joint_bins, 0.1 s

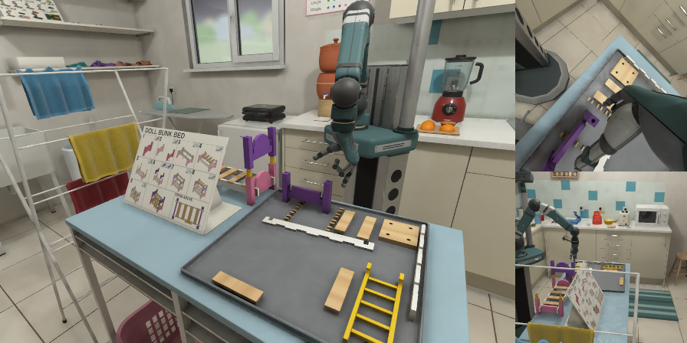R joints -47 24 107 49 -75, 381 302 153, 32 -51 -80, -43 67 -60, 72, tips 15 -12 123, 16 106 124, 6 43 74. Torso joints 637. Base. Camera 850 930 462, -32 -87 -37, -93 36 -4

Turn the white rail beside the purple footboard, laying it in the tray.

129 128 128 124 135 143 128 134 128 128 121 128 128 128 128 128 128 128 128
